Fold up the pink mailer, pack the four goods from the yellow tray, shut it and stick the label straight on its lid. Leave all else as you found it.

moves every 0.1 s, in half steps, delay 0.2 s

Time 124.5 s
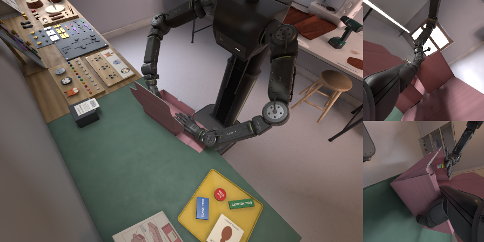C556 R466710420466588467572502431018t511527604i518558605m504557605r489555602l477556591e476640515 L516711384464582544564556448024t546413562i522382584m504371586r485378582l466395569e602643358

Rt505531480m500489496r501492497l500499500 Ll500501501
R502496500498498498500i500485494r501492497l500498500
R502496502494496494500 Lt499500500l500501501
R502496502491494491500t505533479i500485494m501490496l500498500
R500498504489494491500
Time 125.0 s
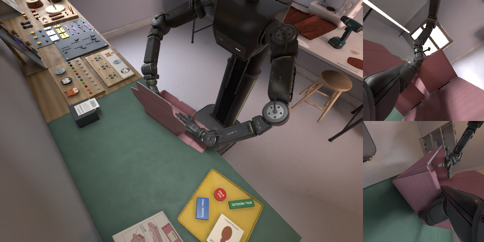C556 R466710420466588468572503431004t512535602i517551603m503552604r490553601l477555591e476640515 L516711384464582544564556448024t547413563i522382584m504371586r485378582l466397571e602643358

R500496502489494491500t505533478
R502496502l500498500
hold
Rl501498500
Ri499487494l501497500
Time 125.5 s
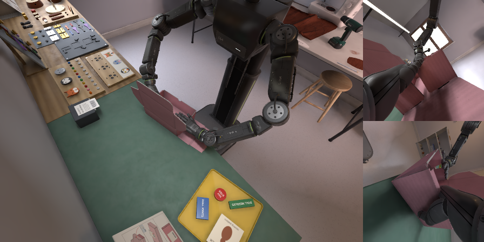C556 R466710420472589463574496433004t512534603i518550603m504551604r490552601l477554592e477642516 L516711384464582544564556447024t546413563i522382584m504371586r485378582l466397571e602643358

Li500501500
Rt504534478
hold
Li501496495
hold
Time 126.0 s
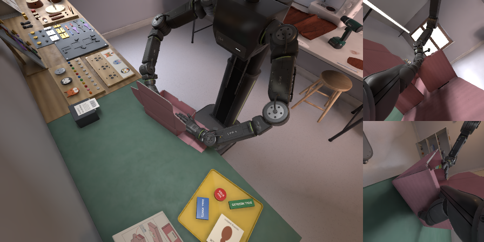C556 R466710420472589463574496433004t511534603i516550603m504551604r490552601l477553592e477642516 L516711384464582544564556447023t546413563i522384587m504371586r485378582l466397571e602643358

R504496500
hold
R506496500 Ll500501501
hold
Rt504534478
Ri501487495 Ll500500501
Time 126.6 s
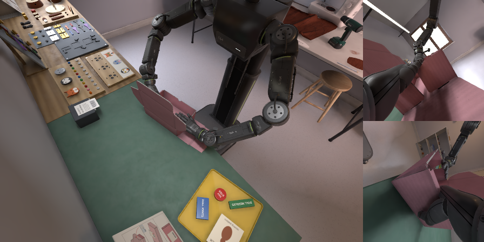C556 R466710420472589463574496433004t511534603i516550603m504551604r490552601l477553592e477642516 L516711384464582544564556447024t546413563i522382585m504371586r485378582l466397572e602643358

hold
R504496502t503531481i500489496m500493497
R511496509498500500500t501526486i500493497m500494498r500495498 Ll500501501
R517496517498502500500t500523489i500495498m500495498l501498499
R522496523498504502500t499520490i500496498m501496498r500496499
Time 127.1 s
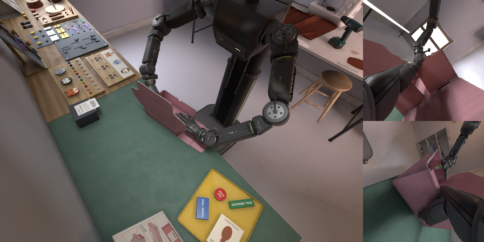C556 R467710420472589463574496433004t511534603i517550604m503551604r490552601l477553592e477642516 L515711384464582544564556447024t546413563i523382585m504371586r485378582l467397572e602643358

R524496526498506502500t498518491i500498499m501497498l500499499
R524498526498506502500t498517492r500497499
R524498524498504502500t497516493i500498500m500498499
R519502517498502502500t497515493l500501500 Ll500499498
R513506509t497515494i500499500
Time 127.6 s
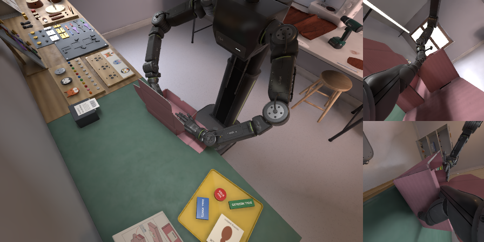C556 R470710424469589466572498430005t511533603i518551604m504551604r490551601l477552591e476640520 L516711384464582543564556447024t546413563i523382584m504371586r485378582l467398573e602643358

R506512504498500502500t497516493i500497499m500497499 Ll499499498
R506516502500500502500t498516494 Li500498497l499499497
R504518502i500498499e499504492
R504522502m500498500 Li499500500l499498497
R504526502498500504500t505518492i499495498m500497499r500500501 Ll499498496
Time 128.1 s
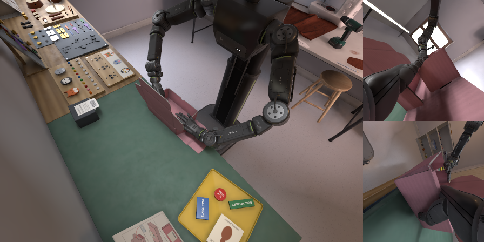C556 R472710426467589468570500428005t509533604i518550604m504551604r489551601l477553591e476639522 L516711384464582544564556447024t546413563i522382584m504371586r485378582l467398573e602643358

R504530502 Ll499498496
R502530502t506518493 Li500500499l500498496
Ri500496499r500498500 Ll500498495
Ll499497495
Li501498498l499497494
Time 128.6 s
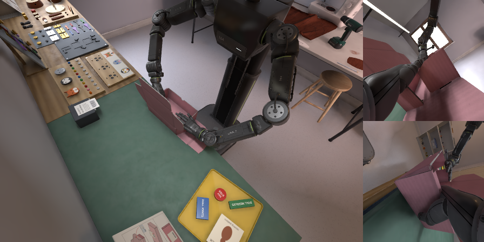C556 R472711426467589469569501428005t509533603i517550603m504550604r489551602l477553591e476639521 L516711384464582544564556448023t546413563i521384586m504371586r485378582l467397572e602643358

Rr500498499 Li501495494l499497494
Ll499498494
Ll499498495
Ll500500498
R502526502 L498488500l501503505
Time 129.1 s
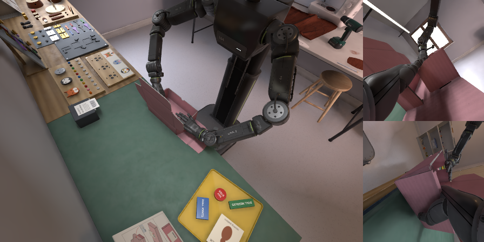C556 R472711426467589469569501428005t509532604i518549604m504550604r489550602l477553591e476639521 L516711384464582544564556448024t546413563i522382585m504371586r485378582l466394567e602643358

R502520504 L498470500l501505507
R502516504 L514450497l501504506
L544434493l500501502
L579434489
L605440487
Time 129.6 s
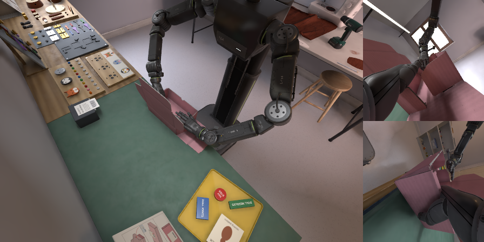C556 R472711426467589469569501428005t510533604i518550604m504550604r489551602l477553591e476639521 L517706384464582544564556448024t546413563i522382585m504371586r485378582l466398572e606638356

L598458489
L562476494
R502518502 L528490498
hold
hold
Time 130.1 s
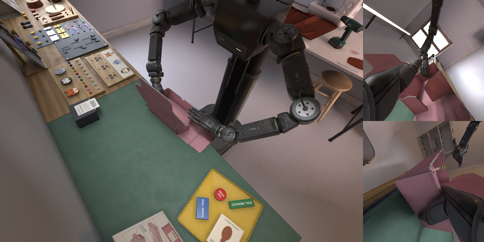C556 R472711426467589469569501428005t510533604i518550604m504550604r489551602l477553591e476639521 L533696382463582543564556448024t546413563i522382584m504371586r485378582l466397571e622631353

hold
hold
Lt509506503i500502502m500502502
Lt519527516i498511510m500509508r501505505l501501501
Lt513552532i496522516m499522515r502515512l503502503
Lt484571537i496522514m499533516r503519514l506508509
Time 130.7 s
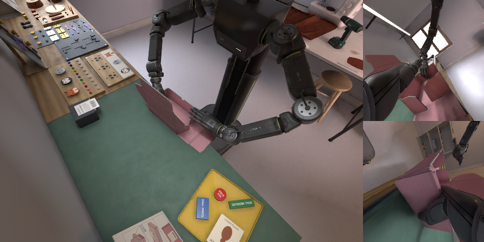C556 R472711426467589469569501428005t510533604i518550604m504550604r489551602l477553591e476639521 L534696382464582544564556448025t551416565i522384587m504372587r485379582l466397571e622630353

Lt450573526m500525509r503525514l508513512
Lt457549512i499507503m500517505r502517509l506510509
Lt471522501i500502501m500507502
Lt492511497m500504501r500504502l502503502
L492500501500500502500t494499500i500503501m500505500r500505500l502505503
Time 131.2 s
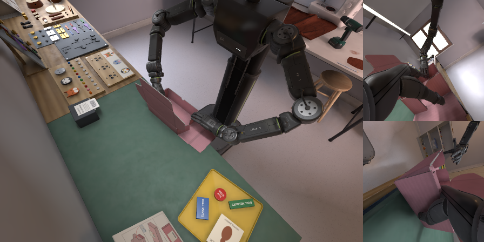C556 R472711426467589469569501428005t510533604i518550604m504550604r489551602l477553591e476639521 L534696382464582544564556448080t521503605i517411604m503408605r489407601l475409583e622630353

L459496491501500508500t496492500i500508501m500509500r500510500l502508505
L423494483499498514500t497487500i500512501m500512500r500512500l501509505
L396510477497496516500t499489500i500511500m500512500r500512500
L392526479495494516500t500491500i500510500m500512500r500512500l500508503
L418526498495496512500t500489500i500510500m500512500r500512500l500511502
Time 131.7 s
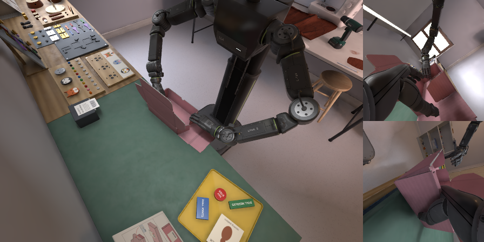C556 R472711426466589469569501428005t510533604i518550604m504550604r489551602l477553591e476639521 L529695380461581544562559448068t513499605i517420606m503418605r489418602l476417588e618632353

L449514517t500495500i500511500m500511500r500511500l500510501
L468504530t500497500i500504500m500505500r500505500
L474500534t500497500i500504500m500504500r500503500l500505500
L474500534
L476500530t500501500m500501500
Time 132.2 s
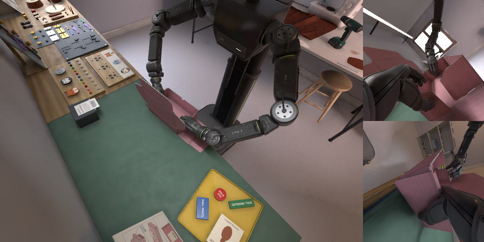C556 R472711426466589469569501428005t510533604i518550604m504551604r489551602l477553591e476639521 L513699381454578541558562448040t513488605i517435606m503435605r489435602l477431591e605639356

L491500511t500492498i500505499m500503499r500501500
L509500489t500498500i500500499m500501500
L524500472t500499500i500499500m500499500
L528500468m500499500
L520500477
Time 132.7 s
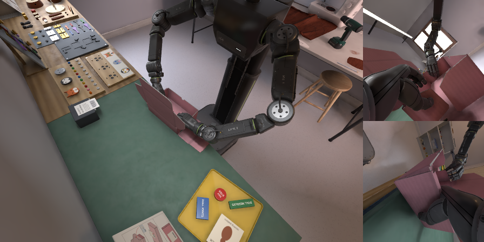C556 R472711426467589469569501428005t510533604i518550604m504551604r489551602l477553591e476639521 L510699384454579541558562447031t513483604i517439605m503438605r489436602l477435592e604640356

L511500489
hold
hold
L500500500
hold
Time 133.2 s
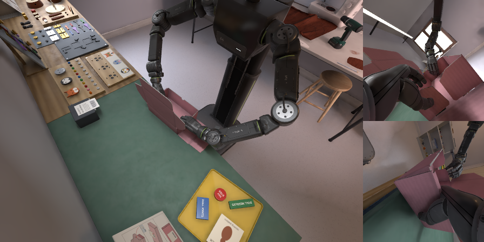C556 R472711426467589469569501428005t510533604i518550604m504551604r489551602l477553591e476639521 L514699380454578541558562448035t512485605i517437605m503437605r489436602l477435592e607639356

L508498503506496502500t500505500i500495500m500494500r500495500l500496500
L525492508518488507500t500511500i500489500m500489500r500489500l501492500
L541490513529480512500t500515500i500486500m500486500r500485500l501489499
L553490514535474516500
L561494516537472516500l500496499
L565500516537472514500m500498500l500497499
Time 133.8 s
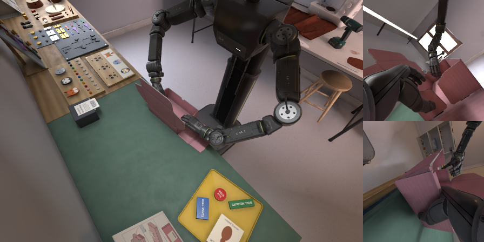C556 R472711426467589469569501428005t510533604i518550604m504551604r489551602l477553591e476639521 L517698381449573545559568456054t512494605i517427606m503427605r489426603l477426592e612641357

L569506515535470512500
L571514517535468510500
L574520521535468510500
L574528523535466508500e561522538
L572534525532466506500
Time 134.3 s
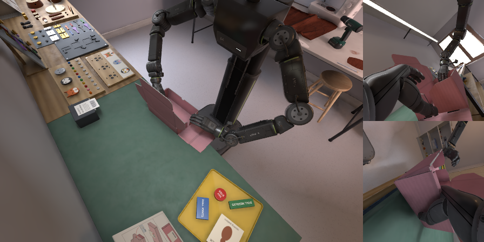C556 R472711426467589469569501428005t510533604i518550604m504551604r489551602l477553591e476639521 L530697384433556549558581488066t512500605i517422606m503422605r489421602l477421590e629647363

L572538525532464504500
L570542523530462504500
L568546523528462504500
L564548522528460502500
L562548522526460500500
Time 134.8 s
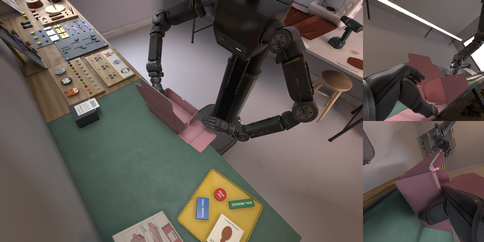C556 R472711426467589469569501428005t510533604i518550604m504551604r489551602l477553591e476639521 L547704389417540540552582525066t512500605i517422606m503422605r489421602l477421590e643653374

L557548518526460498500
L551548515526460498500
L540550505526460498500
L532554496524458496500
L521556487524458496500
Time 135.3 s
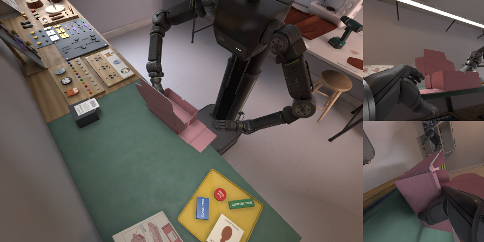C556 R472711426467589469569501428005t510533604i518550604m504551604r489551602l477553591e476639521 L559714392408533522540574554066t512500605i517422606m503422605r489421602l477421590e649659385

L515558479524458494500
L509548479520466497500
L505530488
L502514494506490498500
hold
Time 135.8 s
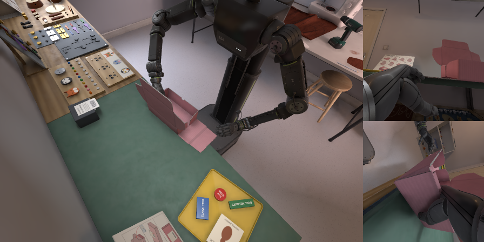C556 R472711426467589469569501428005t510533604i518550604m504551604r489551602l477553591e476639521 L563725388406533501523563574066t512500605i517422606m503422605r489421602l477421590e648666395

hold
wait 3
L498500500
L496500500
hold
hold
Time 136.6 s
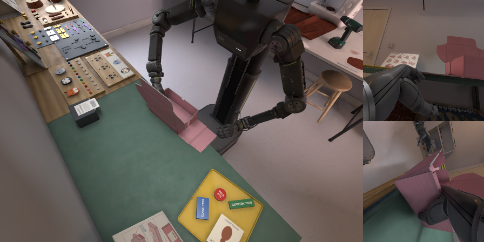C556 R472711426467589469569501428005t510533604i518550604m504551604r489551602l477553591e476639521 L563726388406534499522562576066t512500605i517422606m503422605r489421602l477421590e648666396

hold
L477500484502496502500
L456500467504492506500
L445494458
L451484461502496502500
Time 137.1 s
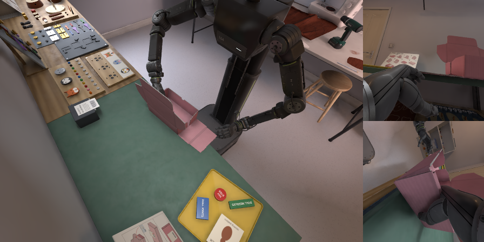C556 R472711426466589469569501428005t510533604i518550604m504551604r489551602l477553591e476639521 L560726386406533498520561577066t512500605i517422606m503422605r489421602l477421590e646667396

L472470474496502494500
L489454483489508491500e523466460
L497440490481514485500
L496434494473520484500
L492434497467524482500
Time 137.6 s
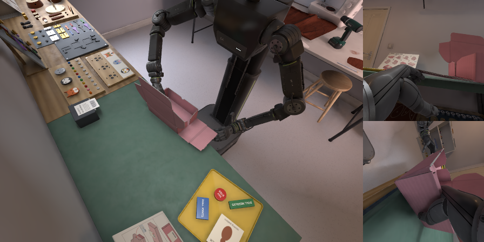C556 R472711426466589468570501428005t509533604i518550604m504550604r489551602l477553591e476639521 L554720380407536498523563574066t512500605i517422606m503422605r489421602l477421590e646664390

L490436497463524482500
L486440497463526482500
L482444497463526482500i501499500
L478448499463528484500
L474450502465530484500
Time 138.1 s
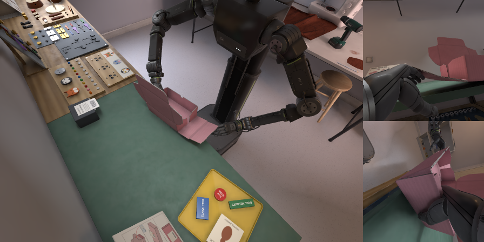C556 R472711426466588467570500428005t509533604i517550604m504550604r489550602l477553591e476639521 L552708379412548503542574553066t512500605i517422606m503422605r489421602l477421590e651655382

L470452504467532484500i500499499
L464454506469532484500
L459456509471534486500
L455458511473536486500
L447462512473538488500
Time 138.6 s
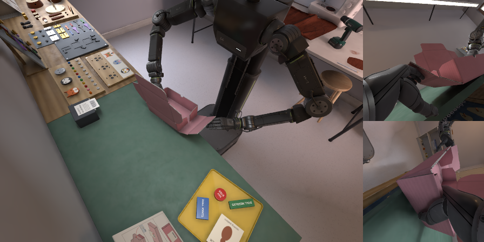C556 R472711426466588467570500429005t509533604i518551604m504551604r489550602l477553591e476639521 L546698380420559508559577523066t512500605i517422605m503422605r489421602l477421590e652645374

L441464514475540488500i501498500
L435472518475538488500
L431480521479536489500
L432488525483532491500
L432494527489530493500i500498500
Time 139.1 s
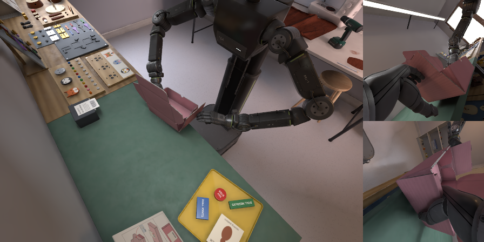C556 R472711426466588467570500429005t509533603i518551604m504551604r489551602l477553591e476639521 L533691384430569518568572488066t512500605i518422605m503422605r489421602l477421590e642640364

L436502526493528492500
L438508526496528494500
L442520526495528492500i501497500
L445532522495528490500i501496500
L457538515491528481500
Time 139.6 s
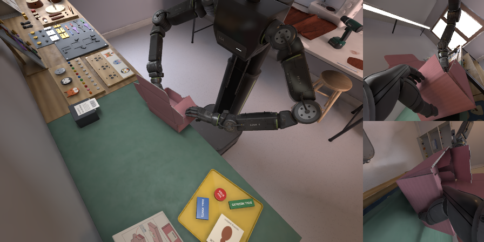C556 R472711426466588467570500428005t509533604i518551604m504551604r489551602l477553591e476639521 L521691389438573528566568470067t512500605i517421605m503422605r489421602l477421590e625639357

L466536508484526475500
L478526501486518477500i500502501
Li500503500m500501501
Lt500495501m500502501r500505500l500503501
Lt500491500i499504500m500503500l500504501
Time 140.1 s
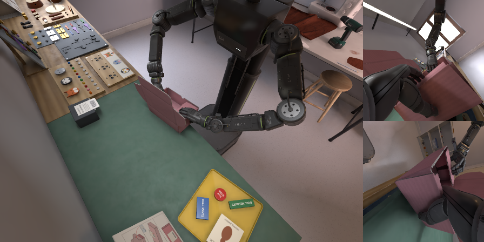C556 R472711426465588468569501428005t509533604i518550604m504551604r489551602l477553591e476639521 L515698391452582532568557455068t513501605i518420606m503421605r489421602l477421590e609633353

Lt500492501
Lm500504500r500501500l500501501
Lt500493500i500504500l500501501
L498506502496500494500m500504500
L498516500487504483500i500503501
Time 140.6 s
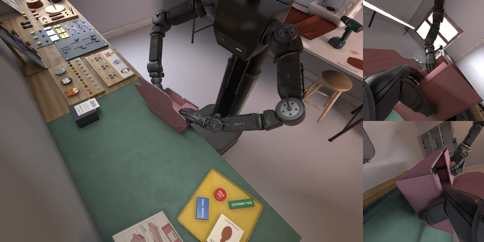C556 R472711426465588469569502428005t509533604i518550604m504551604r489551602l477553591e476639521 L515698390453583531569556454065t513499605i518422605m504421605r489423602l477424591e608633353

L496524500480508471500
L492528499476510466500i500503501
L490530495473510462500i500503500r500501500
L488532495471512462500m499503500
L489530493469512462500m500501501
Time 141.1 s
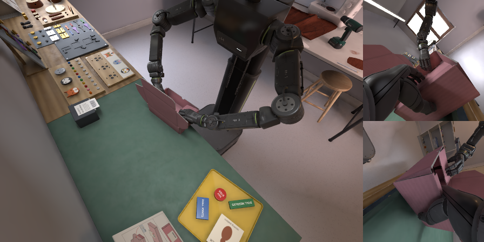C556 R472711426465588469569502428005t509533604i518549604m504551604r489551602l477553591e476639521 L515702390470593523574538445057t513493605i518424606m504423605r489424602l477426592e598623351

L489526493470512466500t500496500i499504500m500504500r500501500
L493518492472510470500t500495500i499505500m500504500l500504500
L497514492476510476500t500495500m500505500l500505500
L499510492483508481500t500495500i500505500m500505501r500501500l500505500
L499506492489504487500t500496499i500505499m500505500l499504500
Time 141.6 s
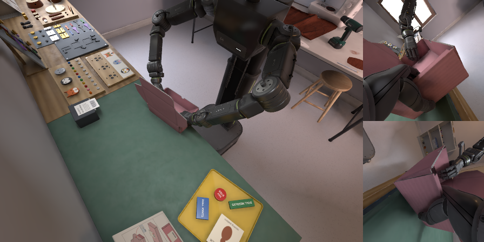C556 R472711426465588469569502428005t509533604i518550604m504551604r489551602l477553591e476639521 L514707388492599507575511435049t513489605i517427606m503427605r489425602l477428592e581611354

L500504496493502492500t500496499i500506500m500505500l500504500
Lt500496500i500506500m500505500r500501500l500504500
Lt500496500i500505500m500504500l500504500
Lt500496500i500505500m500504500l500503500
R500500500500500500500 L500500500t500494499i500506500m500505500r500501500l500504500
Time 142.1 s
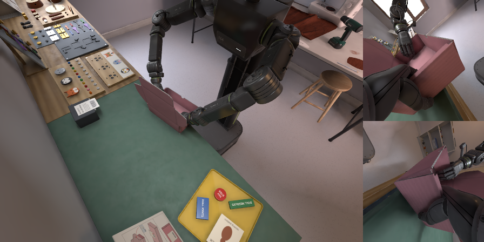C556 R472711426465588468569501428005t509533604i518550604m504551604r489551602l477553591e476639521 L514709386499600500573501432036t513483604i517433605m504433605r489426602l477435592e572606358

Lt500493498i500506499m500505499
Lt500491498i500507499m500505499r500501500l500503500
Lt501489498i500506499m500505499r500502500l500503500
Lt501489498
Lt501487497i500505499r500502500
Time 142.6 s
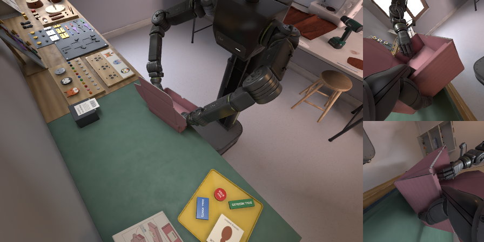C556 R472711426465589469569502428005t510533604i518550604m504551604r489551602l477553591e476639521 L514709386499600500573501432028t513480604i518439605m504439605r489427602l477440592e572606358

Lt501485496i500506499m500503500r500502500l500502500
Lt502484496i500506499m500503500r500502500
Lt502483496i500506499m500504500r500502500l500502500
Lt502482495i499507499m500505499r500503500l500502500
Lt502481494i499507499m500505499l500503500
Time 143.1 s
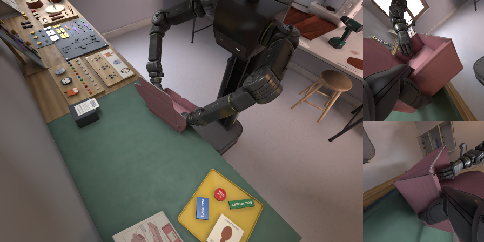C556 R472711426465588469569502428005t510533604i518550604m504551604r489551602l477553591e476639521 L514709386499600500573501432021t513477604i518443605m504443605r490430602l477443592e572605358

Rt504518492 Lt502479493i500508498m500505499r500503500
L500498502502500502500t502478492i500508498r500503500
L506496500504500506500t503477491m500505498r500503500
Rt505518493 L512492495509500507500t503476490i499508497r500504499
L516492493511500509500t503476490i500509497m500505498r500504499
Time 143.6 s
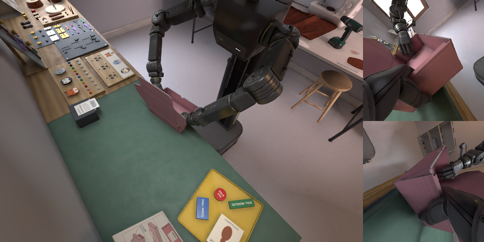C556 R471711426465588469569501428005t509533604i518550604m504551604r489551602l477553591e476639521 L514709386499600501573501432017t513475604i518446605m504446605r490435602l477446592e573605358

L513492491509500509500t503476490i500512496m500507497l500502500
Lm500508497r500503500
Rt504516493 Lt503477490i499513496m500509497
L504498500t503476489i499514496r500503500l501503499
Lt503474488i499514495m501509497r500503500l501503499
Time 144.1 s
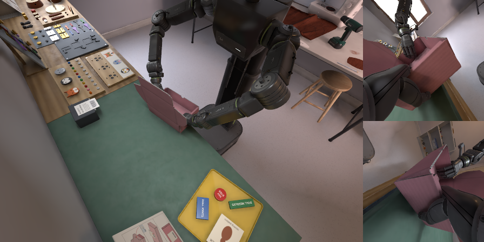C556 R472711426466588468570501428005t509534603i518551604m504552604r489552602l477553591e476639521 L516707385494600505573508432010t513470603i518447605m503447604r490440601l476447592e579608355

Lt504473486i499515494m501509496r500503500
Lt504471485i499515494m501509496r500503500
Lr500503500l500501500
Lt504470483i500514494m500508496r500503500
Lt505469483i500515494m500509497r500503499
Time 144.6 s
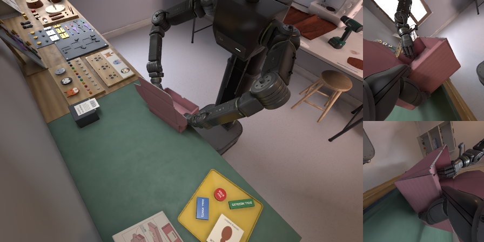C556 R472711426466588468569501428005t509534603i518551604m504552604r489552602l477553591e476639521 L516708385494600505573507432005t513469603i517451604m504451604r490445601l477450592e579608355

Lt505468482i500515494r500503499l500502500
Lt505467480i500516493m500509496r500503499
Lt505466479i500517492m500510495r500502500
Lt505465478i498518492m500511495r500502500l500502499
L502498502r500502500
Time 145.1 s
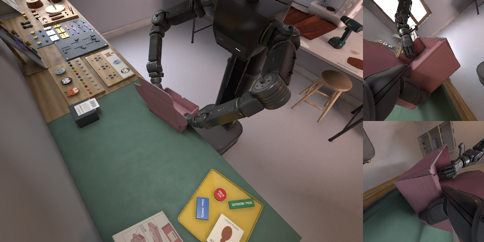C556 R472711426466588468569501428005t509534603i518551604m504552604r489552602l477553591e476639521 L517708384494600505573508432003t514468603i519452604m504452604r490449600l477451592e580608354

L502496502t506464476i501519491m500511494r500502500
hold
Lr500502500
L502498502
hold
Lm500511494r500503499
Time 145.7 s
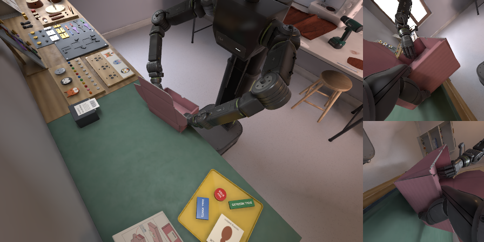C556 R472711426466588468570501428005t509534603i518551604m504552604r489552602l477553591e476639521 L517707385494600505573508432003t513468603i518452605m504452604r490451601l477451591e580608354

R500502500 L500500500
R493502490500504500500 L493510490502502502500
R482502477500508500500 L483520479502504502500
R476502466500512500500 L467520462500506502500
R471500460500512500500 L456512449500510502500e475532516
R471500458500512500500 L450504441500512500500m502512493l499500500e477538518
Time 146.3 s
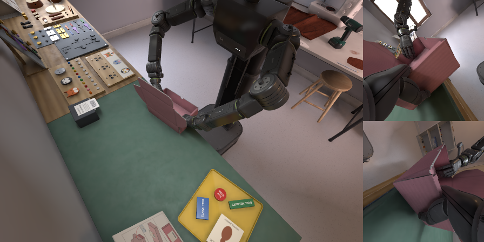C556 R470711423465589470567501426005t509533603i518550604m504551604r489552602l477553591e476639519 L514710382493600507571509431003t513468603i518452605m502452604r489452601l477451591e578611355

R471500458498512500500 L448500437500512500500e475546520
R473500456498512500500r501497499 L448500437498512500500e474554524
R473500456498514500500 L448500435498512500500e468562532
R473500456500514502500 L448500435498512500500e455572545
R473502460500512502500 L450500437498512498500
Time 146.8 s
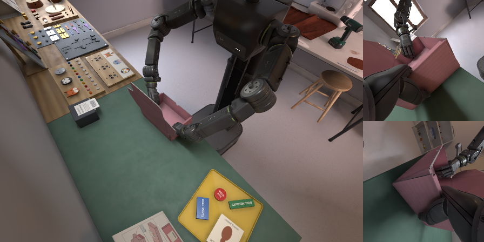C556 R463711415462589473560501420005t509533604i518550604m504551604r490552602l477553591e476641511 L503710369494600507564510424003t513468603i518452605m502452604r489452601l476451591e573620359

R480500471498508500500 L465500456
R489500485498504500500 L482500477498504500500t505464477m502513493r501503499l500501500
hold
hold
Lt504465477m497512494l501502500
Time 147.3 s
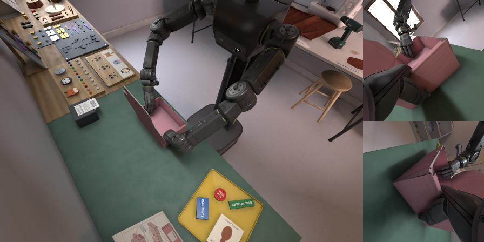C556 R459711409460589476555502417005t509533604i518550604m504551604r490552602l477553591e476642505 L496710360494600508560509420003t514467603i519452605m507452604r490451601l476451591e565630369

hold
L502498502494498504500t502470483i498516493m498511495
L504498504485498513500t501475488i498513495m500510495r500502499
L506498506477496522500t500478490i498511495m500509495l501501500
L509498507472496526500t500481492i498510496m500508496r500501500
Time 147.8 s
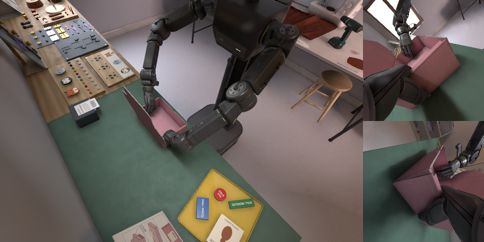C556 R459711409460588476555502417005t509533604i518550604m504551604r490552602l477553591e476642505 L496711360492600504560508420003t514468603i519452605m504452605r490451601l476451592e566629366

L509496507470496530500t500482493i499508497
L509496507468496530500t500483493i499507497
Rt504516494 L507496508468496532500t500484494i499506498m500507497
L507498508468498532500
L505500508474498528500i500505498
